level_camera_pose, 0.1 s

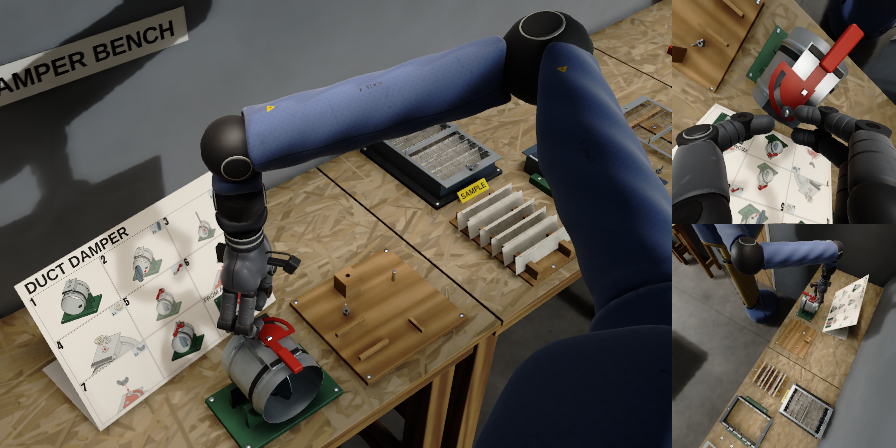R -133 995 837, 1 100 -1, -31 -1 -95, 20, tips 0 -22 159, 15 21 160, -15 20 160. Base. Camera 2086, 0 68 73, 100 0 0
R467749459501600499469499405020t500500500i500500500m500500500 B500500500

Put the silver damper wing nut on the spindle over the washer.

R473744466501600499457499410020
